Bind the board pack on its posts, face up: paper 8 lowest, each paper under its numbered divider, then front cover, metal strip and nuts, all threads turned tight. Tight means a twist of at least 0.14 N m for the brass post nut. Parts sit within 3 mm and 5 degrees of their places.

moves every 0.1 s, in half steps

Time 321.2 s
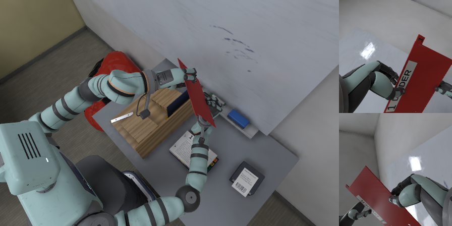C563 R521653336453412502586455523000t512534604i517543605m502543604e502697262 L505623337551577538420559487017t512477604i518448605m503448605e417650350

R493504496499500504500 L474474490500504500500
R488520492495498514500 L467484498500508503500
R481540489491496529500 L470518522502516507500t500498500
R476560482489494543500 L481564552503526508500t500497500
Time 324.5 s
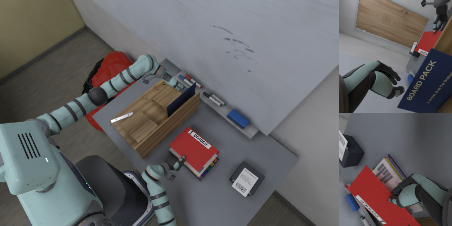C563 R500752313569507572510598482000t512535604i517543605m502543604e484735219 L496711389551586506434534567014t513474604i518447605m503447605e398701374

hold
L497496497
hold
R498498499 L497498497
R500502497500498503500 L500510497
R501506493502498504500 L501524496
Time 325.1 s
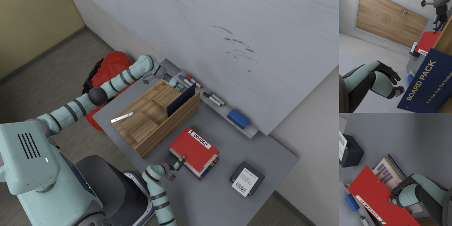C563 R500752313568507573509598482000t512535604i517543605m502543604e485735219 L496712389551586506434534567014t513474604i518447605m503447605e398701373

R502510491503498505500 L502530494
R502512489502496507500 L504532493
R502512489502496507500 L502530494
R501508493 L500524494
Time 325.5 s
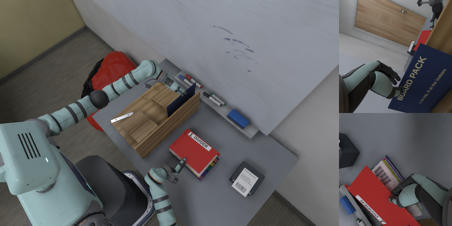C563 R501756311566509574504599484000t512535604i517543605m502543604e486732215 L498720388551586506434534567014t513474604i518447605m503447605e398704372

R501502496502500501500 L498518496
L498514499
L498508499
hold
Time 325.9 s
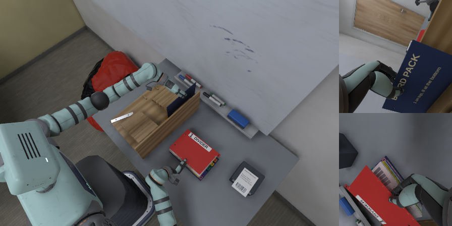C563 R501756310566509574504599484000t512535604i517543605m502543604e486732214 L498723388551586506434534567014t513474604i518447605m503447605e398706371

R497496500
L496496499t500498500i500502500m501503500
Rt505530484i498479489m502490495 Lt500496500i500504500m501505500
Lm500505500
